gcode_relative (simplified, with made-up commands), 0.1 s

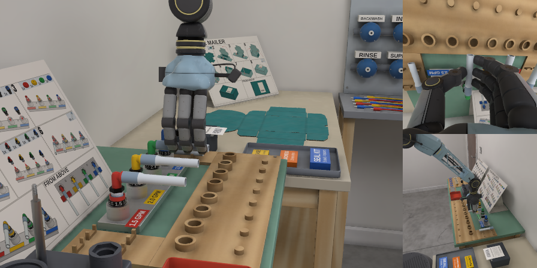R 731 -229 94, 4 13 -99, 35 93 13, 8, tips 0 -17 175, 30 15 178, 0 14 178, -30 14 178. Camera 845 692 375, -14 -95 -28, -99 15 0

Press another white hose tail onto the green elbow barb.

G91 G1 X-1.8 Y1.2 Z0.0 A0.0 B0.0 C0.0 S0.0
